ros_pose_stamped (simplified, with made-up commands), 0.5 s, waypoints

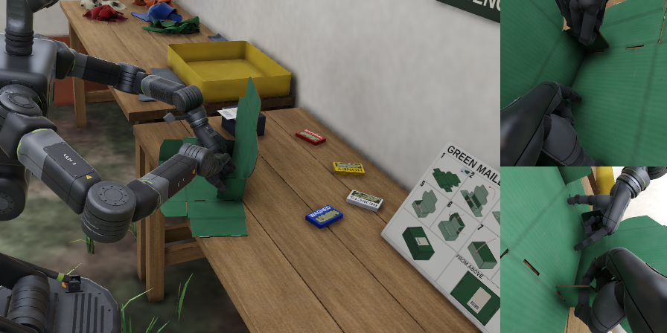R 554 -124 46, 56 6 -83, 10 98 14, 0, tips 17 37 105, 20 51 108, 6 45 63, -10 43 56, -22 42 51. L 531 34 13, 1 -2 -100, -67 74 -2, 73, tips 14 15 121, 16 -102 124, 6 -43 74, -10 -40 66, -22 -39 60. Base. Camera 277 -1412 851, 22 84 -49, 97 -21 9
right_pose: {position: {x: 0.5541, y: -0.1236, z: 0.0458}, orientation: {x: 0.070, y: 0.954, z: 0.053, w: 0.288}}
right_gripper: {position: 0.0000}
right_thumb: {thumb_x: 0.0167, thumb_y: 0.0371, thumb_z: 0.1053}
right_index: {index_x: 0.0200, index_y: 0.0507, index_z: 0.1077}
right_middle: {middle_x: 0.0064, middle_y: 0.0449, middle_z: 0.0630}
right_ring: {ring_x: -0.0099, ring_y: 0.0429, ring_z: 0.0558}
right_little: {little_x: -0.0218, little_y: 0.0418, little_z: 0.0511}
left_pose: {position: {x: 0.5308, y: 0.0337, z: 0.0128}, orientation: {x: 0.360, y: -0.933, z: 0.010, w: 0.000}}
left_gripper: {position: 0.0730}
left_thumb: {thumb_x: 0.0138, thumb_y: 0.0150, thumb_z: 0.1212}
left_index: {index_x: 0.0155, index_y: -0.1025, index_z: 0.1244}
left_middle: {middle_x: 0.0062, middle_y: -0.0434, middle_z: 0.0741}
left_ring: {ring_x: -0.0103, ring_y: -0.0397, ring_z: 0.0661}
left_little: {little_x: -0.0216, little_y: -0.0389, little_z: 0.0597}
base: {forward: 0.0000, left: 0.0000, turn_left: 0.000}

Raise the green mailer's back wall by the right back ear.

right_pose: {position: {x: 0.5537, y: -0.1246, z: 0.0506}, orientation: {x: 0.071, y: 0.956, z: 0.051, w: 0.280}}
right_thumb: {thumb_x: 0.0163, thumb_y: 0.0329, thumb_z: 0.1066}
right_index: {index_x: 0.0196, index_y: 0.0541, index_z: 0.1082}
right_middle: {middle_x: 0.0063, middle_y: 0.0450, middle_z: 0.0630}
right_ring: {ring_x: -0.0102, ring_y: 0.0424, ring_z: 0.0560}
right_little: {little_x: -0.0213, little_y: 0.0414, little_z: 0.0511}
left_pose: {position: {x: 0.5302, y: 0.0379, z: -0.0018}, orientation: {x: 0.360, y: -0.933, z: 0.002, w: 0.003}}
left_gripper: {position: 0.0582}
left_thumb: {thumb_x: 0.0178, thumb_y: 0.0080, thumb_z: 0.1233}
left_index: {index_x: 0.0140, index_y: -0.0912, index_z: 0.1269}
left_middle: {middle_x: 0.0063, middle_y: -0.0431, middle_z: 0.0743}
left_ring: {ring_x: -0.0104, ring_y: -0.0398, ring_z: 0.0662}
left_little: {little_x: -0.0214, little_y: -0.0389, little_z: 0.0597}
base: {forward: 0.0001, left: 0.0000, turn_left: 0.000}
